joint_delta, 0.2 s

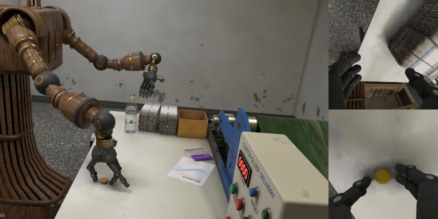R joints 42 40 32 29 -83 -21, 548 -666 18, 0 0 -100, 97 -22 0, 47, tips 0 -33 146, 23 31 147, 0 32 147, -23 103 129. L joints 48 0 56 26 -111 121, 665 140 134, -14 -40 -90, 42 -85 32, 86, tips 0 53 145, 23 -51 147, 0 -51 147, -23 -51 147. Torso joints 748. Camera 728 -1691 662, 3 95 -32, 100 0 8

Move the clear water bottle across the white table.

R500500499500500500488t500506499i500494499m500494499r500500500 L500500500500500500501t500500501i500500500m500500500r500500500
